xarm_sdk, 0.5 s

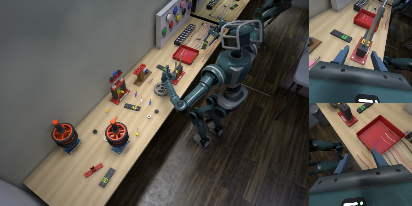R 439 -258 200, 14 66 -74, 98 -21 0, 66. L 419 254 158, 41 -75 -52, -87 -49 1, 66. Base. Camera -448 1243 1521, 43 -39 -81, -68 -73 -1
right.set_servo_cartesian([439.5, -258.2, 200.3, 179.7, -42.7, 78.3])
right.set_gripper_position(509)
left.set_servo_cartesian([419.3, 253.7, 158.4, 179.2, -58.5, -60.2])
left.set_gripper_position(509)
base.move(0.0, 0.0, 0.0)

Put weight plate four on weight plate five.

right.set_servo_cartesian([439.1, -258.2, 200.6, 179.6, -42.6, 78.3])
left.set_servo_cartesian([414.1, 355.3, 157.2, 179.2, -58.1, -36.5])
